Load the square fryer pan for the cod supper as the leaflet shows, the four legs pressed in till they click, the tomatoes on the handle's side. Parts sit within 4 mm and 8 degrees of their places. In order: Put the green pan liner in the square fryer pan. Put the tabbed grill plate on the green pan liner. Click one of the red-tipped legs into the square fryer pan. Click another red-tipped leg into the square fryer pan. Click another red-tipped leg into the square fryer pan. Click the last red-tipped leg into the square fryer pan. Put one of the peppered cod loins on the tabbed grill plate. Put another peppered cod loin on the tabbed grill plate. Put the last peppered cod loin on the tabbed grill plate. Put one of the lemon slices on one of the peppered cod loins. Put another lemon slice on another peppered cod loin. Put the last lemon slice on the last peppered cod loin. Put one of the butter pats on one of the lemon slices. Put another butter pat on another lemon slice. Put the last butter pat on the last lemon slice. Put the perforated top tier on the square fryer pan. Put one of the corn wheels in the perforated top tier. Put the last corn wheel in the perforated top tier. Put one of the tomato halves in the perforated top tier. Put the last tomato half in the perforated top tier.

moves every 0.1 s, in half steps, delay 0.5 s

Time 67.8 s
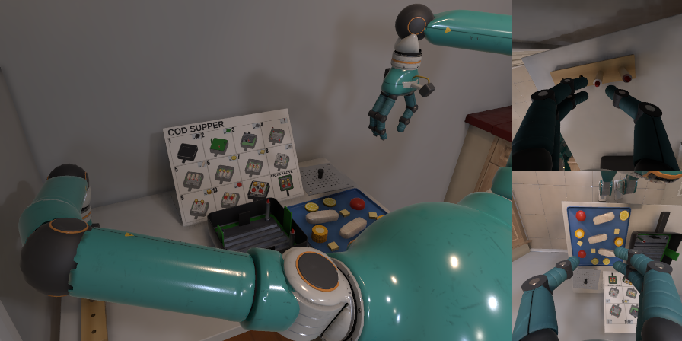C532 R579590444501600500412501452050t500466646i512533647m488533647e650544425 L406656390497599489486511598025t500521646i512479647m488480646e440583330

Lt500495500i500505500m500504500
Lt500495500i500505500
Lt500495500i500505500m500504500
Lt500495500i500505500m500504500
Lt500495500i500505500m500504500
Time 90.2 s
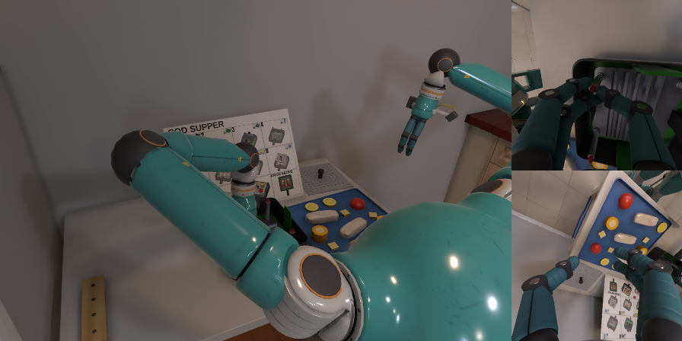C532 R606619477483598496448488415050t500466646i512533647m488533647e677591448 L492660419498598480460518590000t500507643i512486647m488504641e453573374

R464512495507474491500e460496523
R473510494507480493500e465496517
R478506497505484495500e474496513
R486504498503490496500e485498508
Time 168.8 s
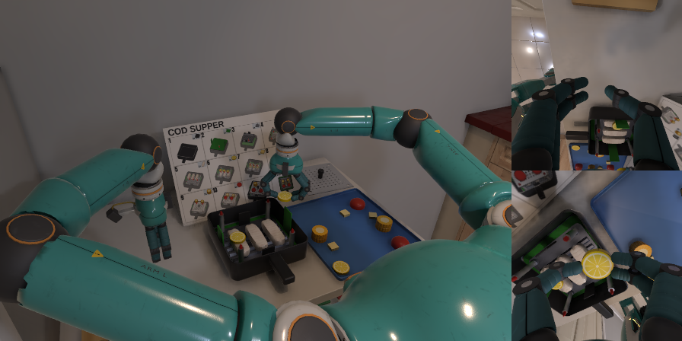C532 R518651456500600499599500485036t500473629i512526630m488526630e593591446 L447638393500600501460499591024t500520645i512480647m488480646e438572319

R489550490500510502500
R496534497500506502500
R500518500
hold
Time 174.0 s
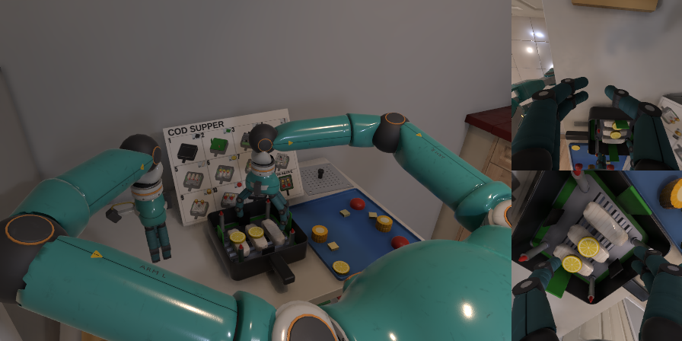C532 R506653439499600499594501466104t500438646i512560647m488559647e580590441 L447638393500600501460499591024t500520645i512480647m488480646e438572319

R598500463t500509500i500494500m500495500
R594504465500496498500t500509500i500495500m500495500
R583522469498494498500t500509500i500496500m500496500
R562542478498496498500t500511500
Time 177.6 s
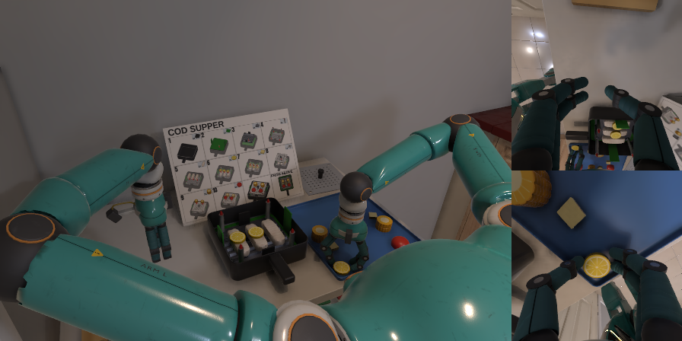C532 R557675420499600499597500477036t500473645i512525646m488528646e623595449 L447638393500600501460499591024t500520645i512480647m488480646e438572319

R507504519
hold
hold
R502504502
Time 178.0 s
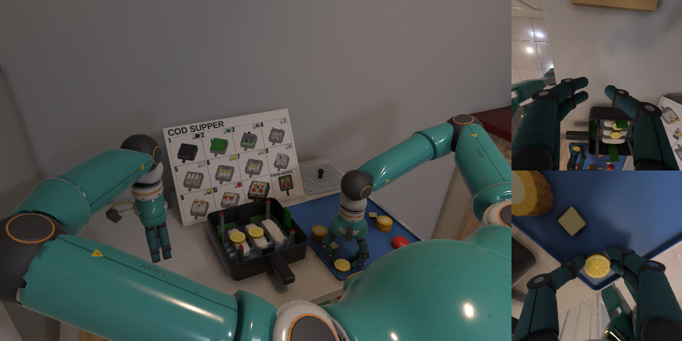C532 R558675423499600499597500477033t500475645i512523646m488527646e625595448 L447638393500600501460499591024t500520645i512480647m488480646e438572319

hold
Rt500504500m500496500
Rt500501500m500499500
Rt500499500i500501500m500501500
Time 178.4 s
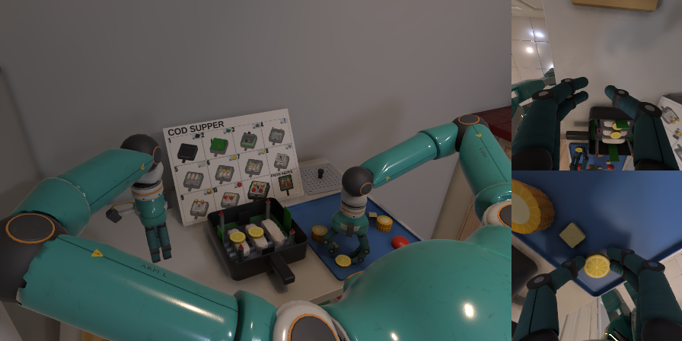C532 R559675426499600499597500477033t500475645i512522646m488527646e627595448 L447638393500600501460499591024t500520645i512480647m488480646e438572319

Rt500498500i500503500m500502500
Rt500497500i500504500m500504500
Rt500496500i500505500m500505500
Rt500493500i500510501m500508501
Rt500492500i500512501m500509501
R502502500t500493500i500512501m500509501
Rt500498500i500510501m500508501
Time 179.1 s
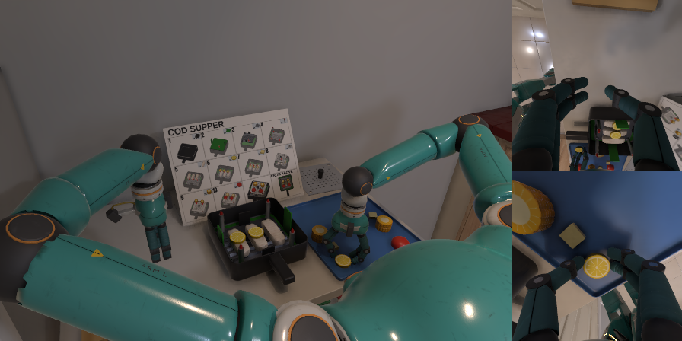C532 R559675426499600499597501477035t500473645i512523645m488528646e628595448 L447638393500600501460499591024t500520645i512480647m488480646e438572319

R502502500i500508501m500506501
R502494500
R502488500t500501501i500503501
R500484500i500498501m500498501
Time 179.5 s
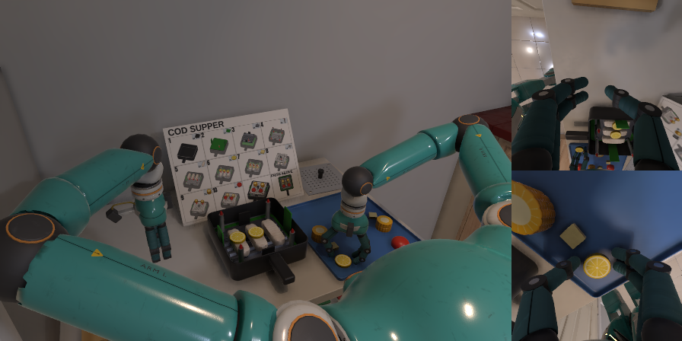C532 R559675426499600499597501477049t500466645i512531646m488533646e628595448 L447638393500600501460499591024t500520645i512480647m488480646e438572319

R500484500i500495500m500495500
Ri500495500m500494500
hold
hold
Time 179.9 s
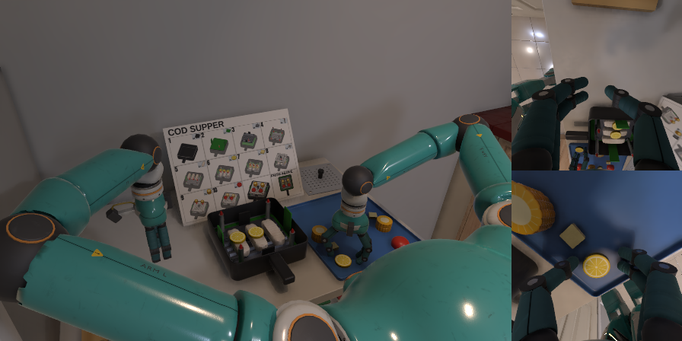C532 R559674426499600499597500477057t500465645i512539647m488539647e628595448 L447638393500600501460499591024t500520645i512480647m488480646e438572319

hold
hold
Rt500494502i500505501m500506501
Rt500481504i500518503m500519503
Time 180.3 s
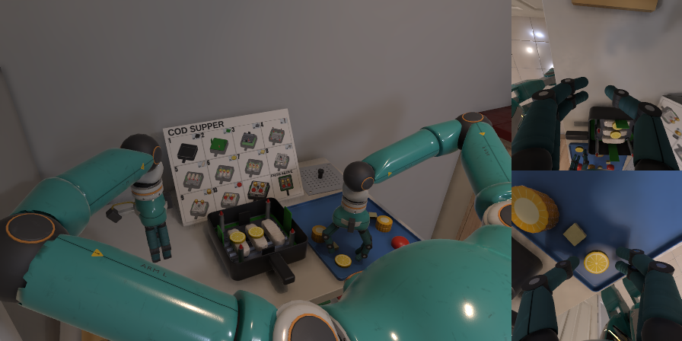C532 R559671426499600500597501477052t500466646i512535647m488534647e629593447 L447638393500600501460499591024t500520645i512480647m488480646e438572319

Rt500470502i500529502m500527502
Rt500467498i500529499m500533498
Rt500478497i500523497
Rt500487496m500514497
Ri500507498
Rt500498499
Rt500504500i500497499m500496500
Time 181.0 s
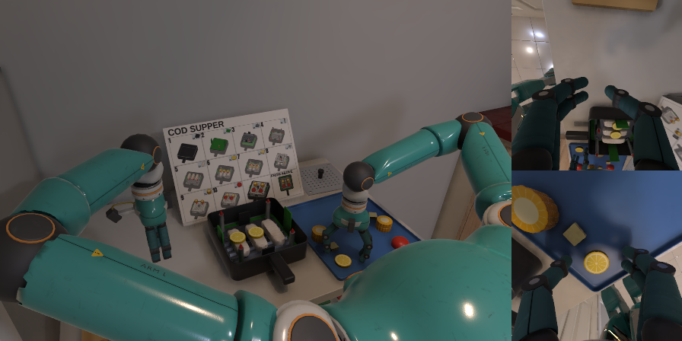C532 R559672426499600499597501477085t500448650i512551650m488550650e628593447 L447638393500600501460499591024t500520645i512480647m488480646e438572319

R500496500t500513500i500488500m500488500
R500490500
R500482500t500510499i500489499m500490499
R500472500t500507500i500489500m500489500
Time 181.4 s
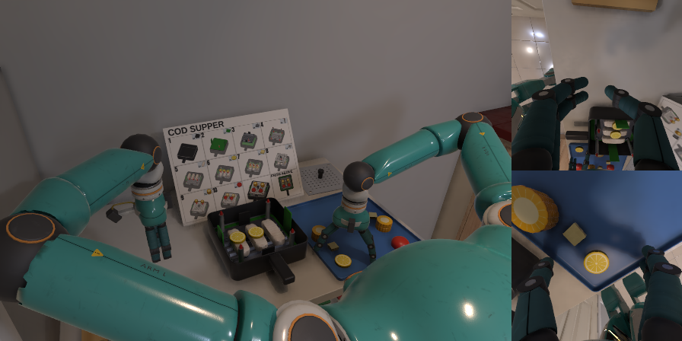C532 R559672426499600499597501477126t500426646i512573647m488573647e628593447 L447638393500600501460499591024t500520645i512480647m488480646e438572319

R500464500t500506500i500489500m500489500
R500458500t500505500i500488500m500488500e505470493
R500454498t500506500i500489498m500489498
R499456494t500507500i500488493m500488493
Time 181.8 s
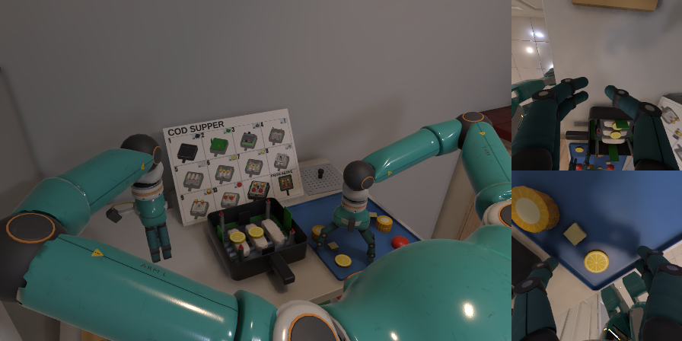C532 R559671426499600499597501477115t500434646i512566647m488565647e629593447 L447638393500600501460499591024t500520645i512480647m488480646e438572319

R494478487498504500500t500508500i500487487m500487488
R489502480498508500500t500509498i500489486m500488486
R492520485500508500500t500509494i500496493m500496493
R497530494500506500500t500509491i500498496m500498495
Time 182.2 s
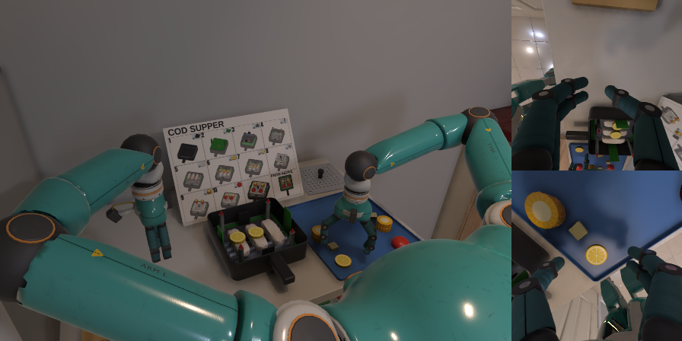C532 R559663426499600500597501477090t500444646i512551647m488551647e630588446 L447638393500600501460499591024t500520645i512480647m488480646e438572319

R500534500500506500500t500510488
R500534500500508500500t500504493
R500534500500508500500t500502495
R500530500500506500500t500502497
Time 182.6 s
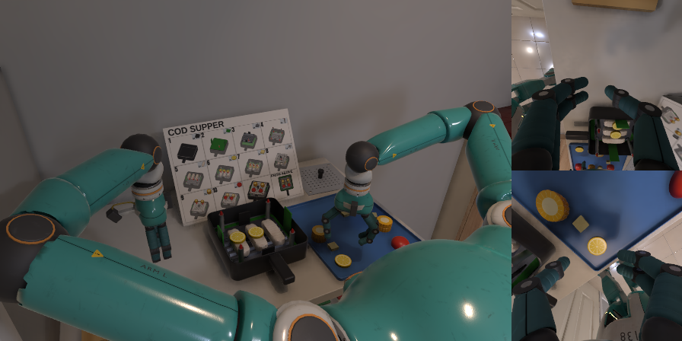C532 R558658424499600499597501474064t500453645i512534635m488534635e628586446 L447638393500600501460499591024t500520645i512480647m488480646e438572319

R500526500500504500500t500503499i500499500m500499500
R500520500500504500500t500502502i500498499m500497500
R500514500t500500501i500500499m500499500
R500508500500502500500t500501498m500501500
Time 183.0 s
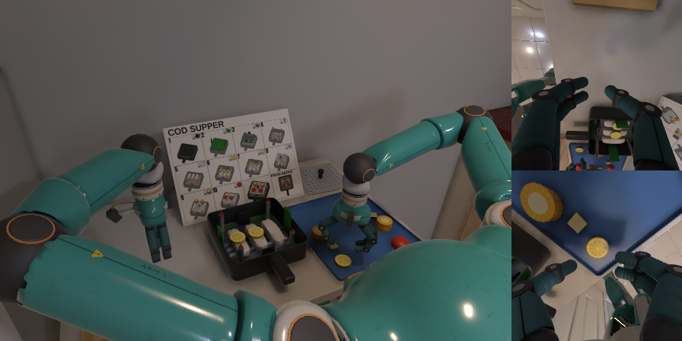C532 R558665423499600499595500469050t500465633i512532631m488532631e627589447 L447638393500600501460499591024t500520645i512480647m488480646e438572319

R500504500i500501500m500501500
Rm500501500
hold
hold
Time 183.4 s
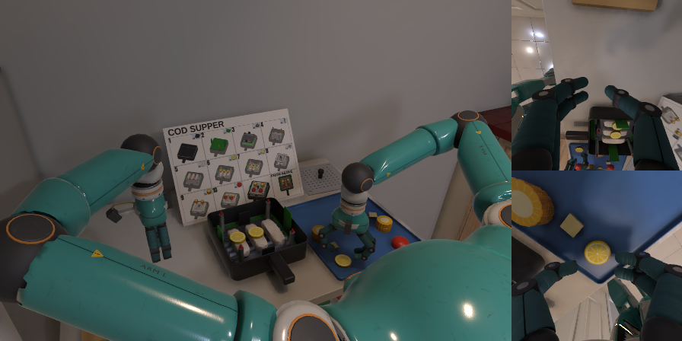C532 R558671423499600499594500465047t500467632i512531631m488531630e626593448 L447638393500600501460499591024t500520645i512480647m488480646e438572319

hold
R502516502
R503532505502500500500
R504534503
R502528500e494510501
R500516500
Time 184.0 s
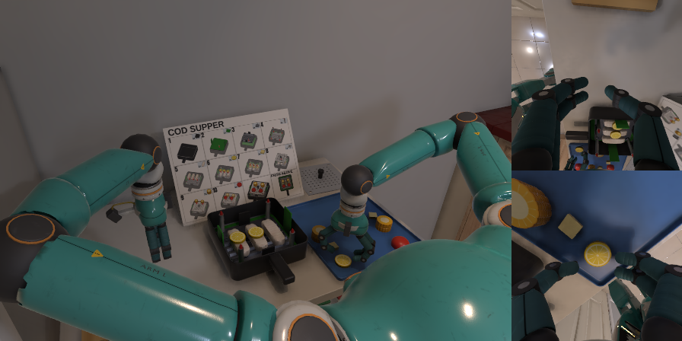C532 R558672423499600499594500465046t500468630i512531630m488531630e625593448 L447638393500600501460499591024t500520645i512480647m488480646e438572319

hold
hold
hold
Rt500503500i500496501m500496501
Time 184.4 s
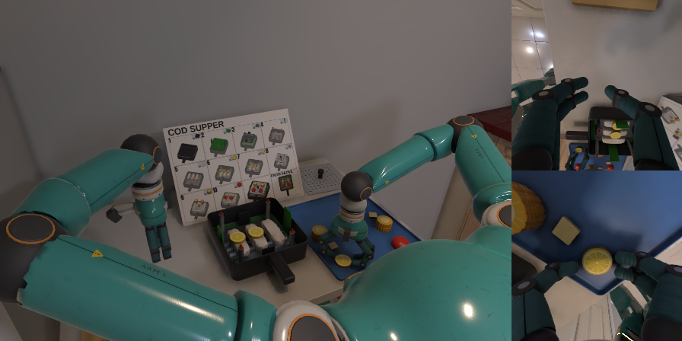C532 R558677423499600500594500465046t500468630i512531630m488531630e625596448 L447638393500600501460499591024t500520645i512480647m488480646e438572319

hold
Rt500506500i500495501m500495501
Rt500505500i500495500m500495500
Rt500499500i500495500m500499500
Rt500500499i500499499
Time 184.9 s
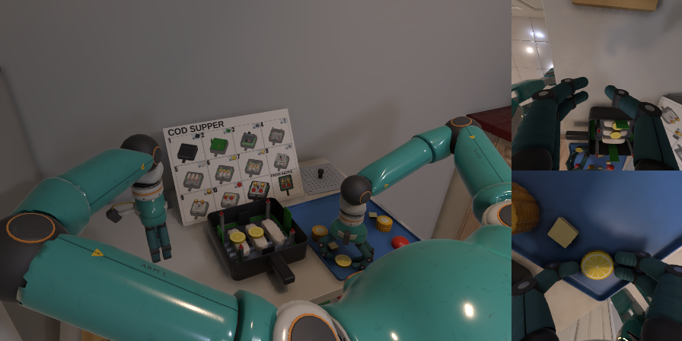C532 R558679423499600500594500465046t500468630i512531630m488531630e625597448 L447638393500600501460499591024t500520645i512480647m488480646e438572319

Rt500503498i500499499m500497499
Ri500499499
R500498500t500505498i500497499m500497499
R500484500t500504499
R500462500m500497499
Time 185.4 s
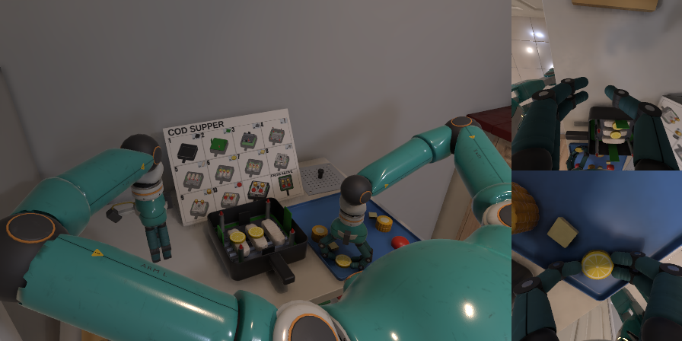C532 R558679423499600500594500465038t500472630i512526631m488527631e625597448 L447638393500600501460499591024t500520645i512480647m488480646e438572319

R498434500m500496499
R496414501
R482408510500502500500
R465416517500508500500e483454492
R446438527498528500500
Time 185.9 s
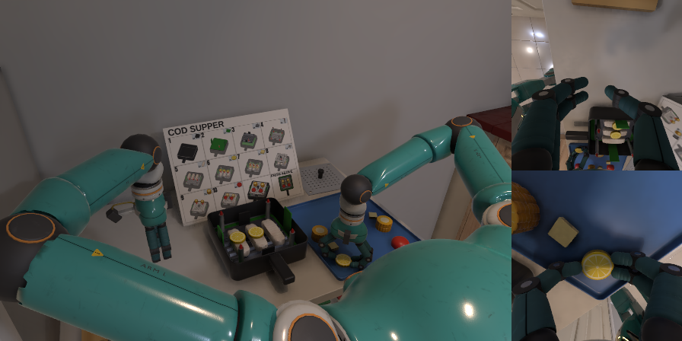C532 R558678423499600499594500465037t500472629i512526630m488527630e625596448 L447638393500600501460499591024t500520645i512480647m488480646e438572319

R435464533498546498500
R426482536500554500500
R424494538500556500500
R424498540500556500500
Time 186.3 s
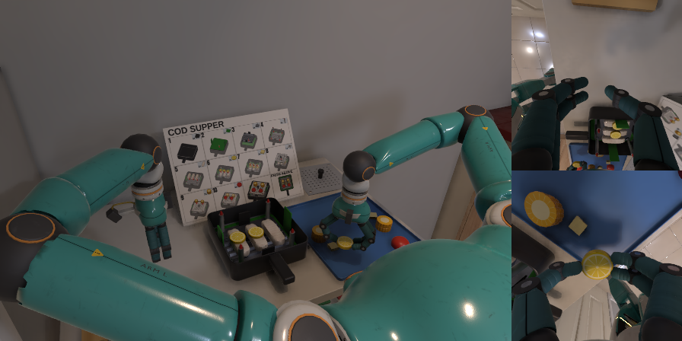C532 R557660424499600500593501464036t500473629i512526630m488526630e627587446 L447638393500600501460499591024t500520645i512480647m488480646e438572319

R424500538500554500500
R424502538502554500500
R426506538502554500500
R435520533500552502500
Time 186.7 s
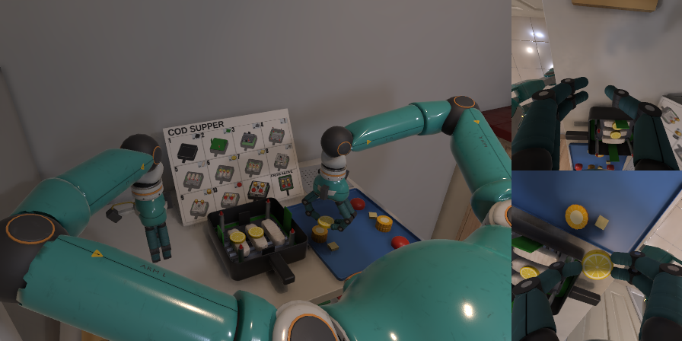C532 R543651431499600499579500438036t500473629i512526630m488526630e616583446 L447638393500600501460499591024t500520645i512480647m488480646e438572319

R443536528500550502500
R461550521500546500500e459522492
R476558513502542500500
R489548507502532502500
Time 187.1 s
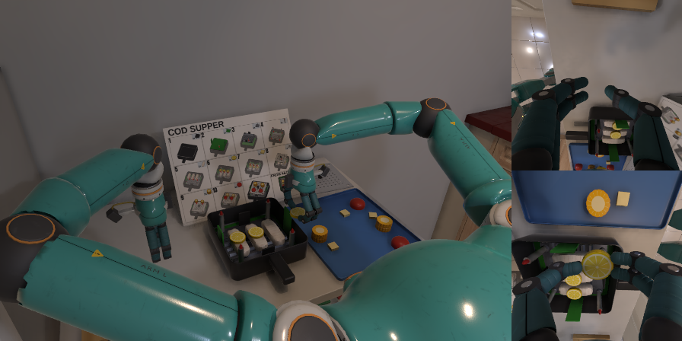C532 R526651440500600499545499411036t500473629i512526630m488526630e599584445 L447638393500600501460499591024t500520645i512480647m488480646e438572319

R496532501500520502500
R500516500500510500500
hold
hold
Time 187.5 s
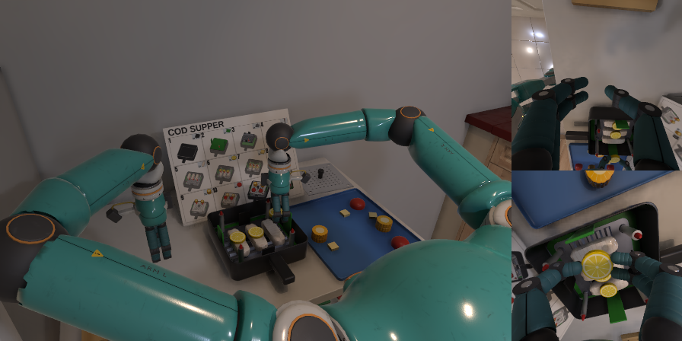C532 R514656446500600498513498401036t500473629i512526630m488526630e587589443 L447638393500600501460499591024t500520645i512480647m488480646e438572319

hold
hold
R500510500
R500520500502500502500
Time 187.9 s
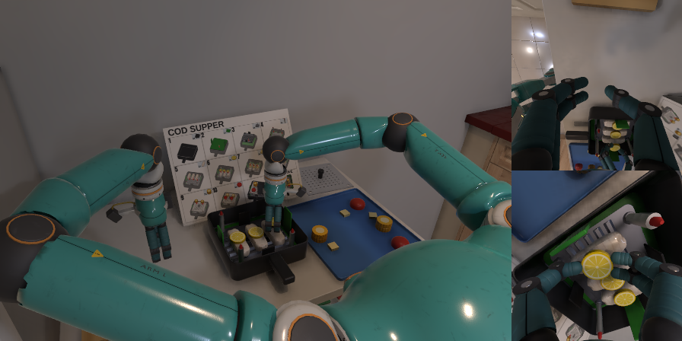C532 R512666447499600499491498400036t500473629i512526630m488526630e585592443 L447638393500600501460499591024t500520645i512480647m488480646e438572319

R502524500
R502518500
R500510500
hold
R500500500
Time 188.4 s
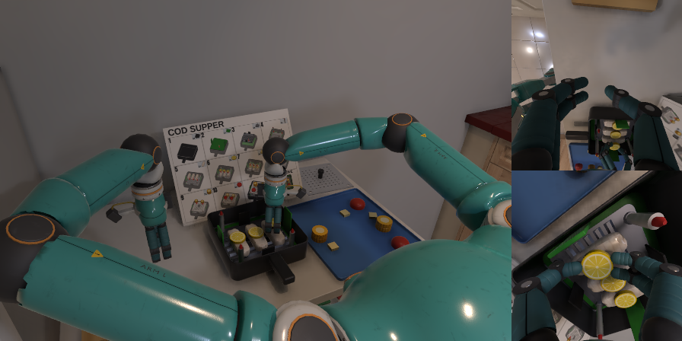C532 R512666447499600499491499400036t500473629i512526630m488526630e585592443 L447638393500600501460499591024t500520645i512480647m488480646e438572319

hold
Rm500497500
Rt500501500i500499500m500499500
Rt500499500i500501500m500501500
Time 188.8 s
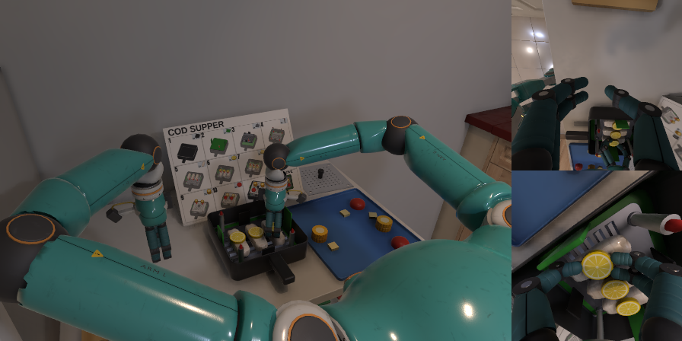C532 R512670447498600500491499400036t500473629i512526630m488526630e585594444 L447638393500600501460499591024t500520645i512480647m488480646e438572319

Rt500498500i500502500m500502500
Rt500496500i500504500m500504500
hold
Ri500503500
hold
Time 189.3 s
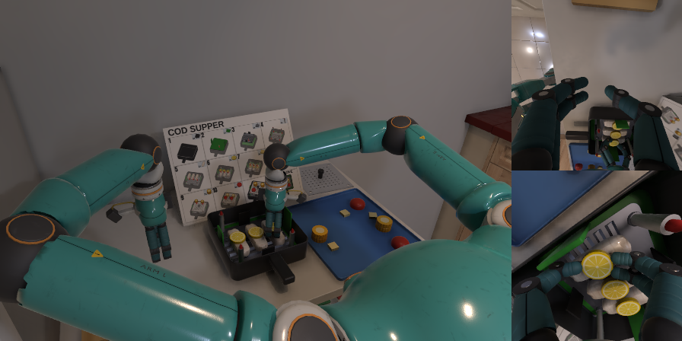C532 R512670447498600499491499400037t500472629i512526630m488526631e585594444 L447638393500600501460499591024t500520645i512480647m488480646e438572319

Rm500501500
hold
R500498500
R500486500
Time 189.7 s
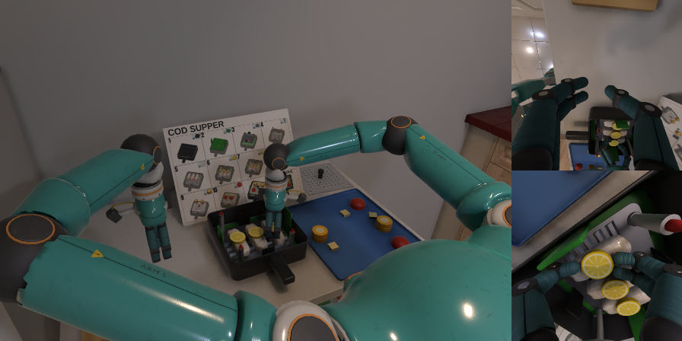C532 R512670447498600500491499400045t500468629i512530630m488530631e585594444 L447638393500600501460499591024t500520645i512480647m488480646e438572319

R500470500
R500452500
R500442498
R500454500
R500472500
R500486500
hold
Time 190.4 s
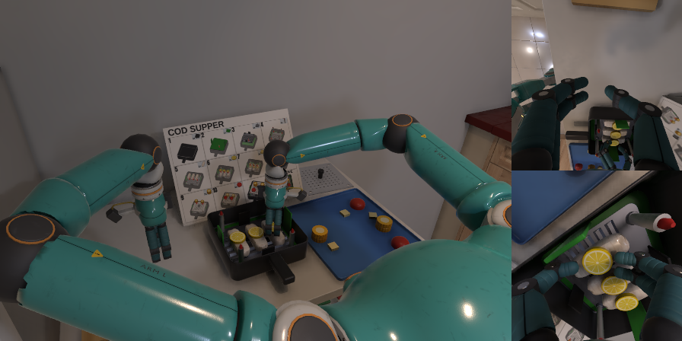C532 R512667447498600500491499400046t500468629i512530630m488531631e586593444 L447638393500600501460499591024t500520645i512480647m488480646e438572319

hold
hold
Rt500495506i500506506m500505506
Rt500482514i500519514m500519514
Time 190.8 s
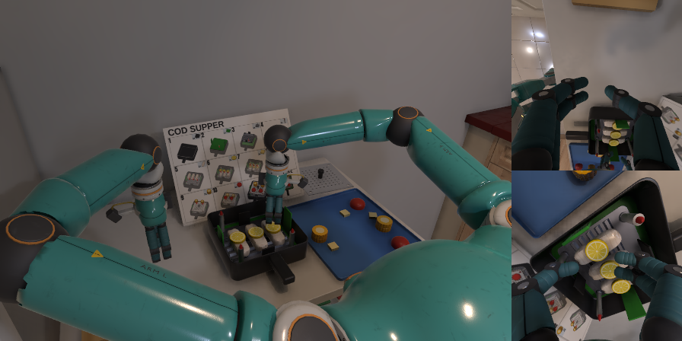C532 R512657447498600500491499400046t500468629i512530630m488531631e587588443 L447638393500600501460499591024t500520645i512480647m488480646e438572319

Rt500468516i500533516m500533516
Rt500469510i500535509m500535509
Rt500478503i500523503
Rt500487499i500511500m500511499
hold
Ri500501500
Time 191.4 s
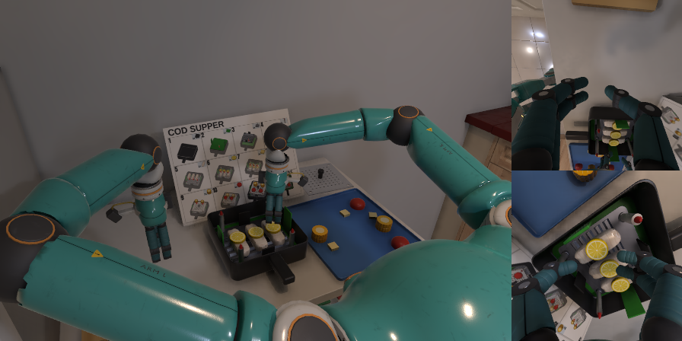C532 R512657447498600500491499400060t500461636i512538637m488538638e587588443 L447638393500600501460499591024t500520645i512480647m488480646e438572319

R500498500t500504500i500496500m500495500
R500490500t500512500i500488500m500487500
R504478503t500512500m500488500
R517462508500498500500t500510499i500490499m500489499
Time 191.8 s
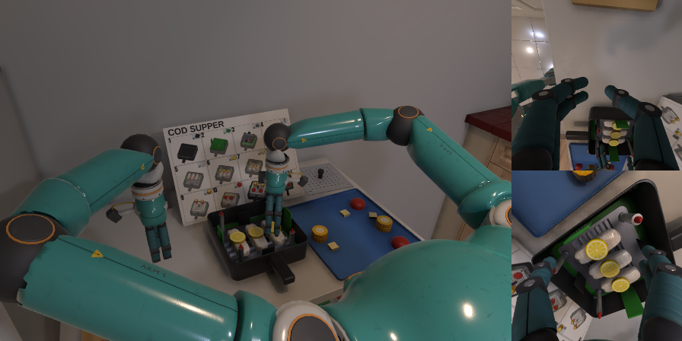C532 R512657447498600500491499400126t500428646i512573647m488573647e587588443 L447638393500600501460499591024t500520645i512480647m488480646e438572319

R534456517500494498500t500507500i500490500m500488500
R553468526500488498500t500505500i500489500m500488500
R566488532500484500500t500505500i500489500m500487500
R572498534500484500500t500506500i500489500m500488500
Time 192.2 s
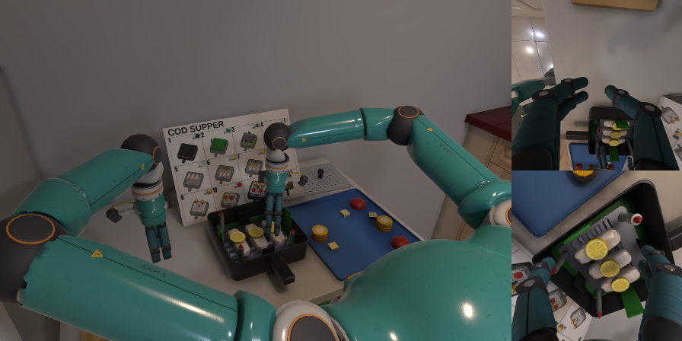C532 R512656447498600499491499400120t500431646i512569647m488568647e587587443 L447638393500600501460499591024t500520645i512480647m488480646e438572319

R572500534500484500500t500507500i500489500m500488500
R572498534500482500500t500508500i500489500m500488500e566494505
R572500534500482498500t500509500i500488500m500488500
R572500536500482498500t500509500i500488500m500488500
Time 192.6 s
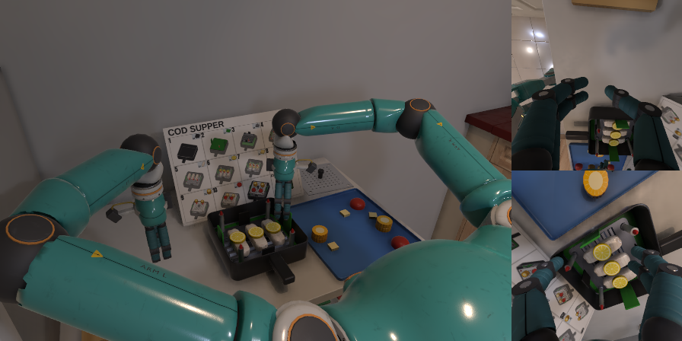C532 R517648450499600500494500400097t500441646i512557647m488555646e594583444 L447638393500600501460499591024t500520645i512480647m488480646e438572319

R570500536500484500500t500509500i500488500m500494500
R570500534500484500500t500509500i500495500m500495500
R570502534500482498500t500512500i500494500m500496500
R570510534500484498500t500512500
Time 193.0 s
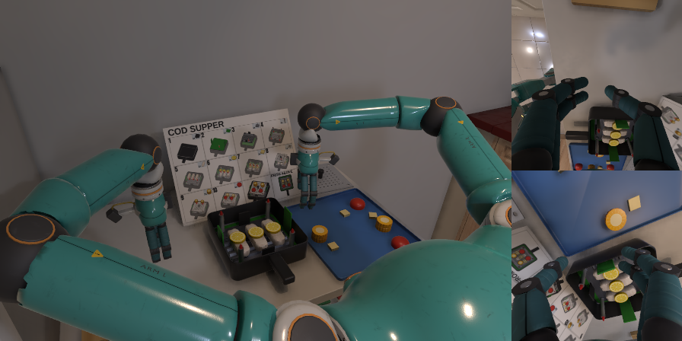C532 R535648458498600500509500400073t500450646i512542647m488538646e609583446 L447638393500600501460499591024t500520645i512480647m488480646e438572319

R566518532500484500500t500502499i500496499
R553530526500484500500t500504498i500494498m500495499
R540538520500486500500t500502500i500499500m500499500
R528546514500488500500t500506500i500498500m500498500
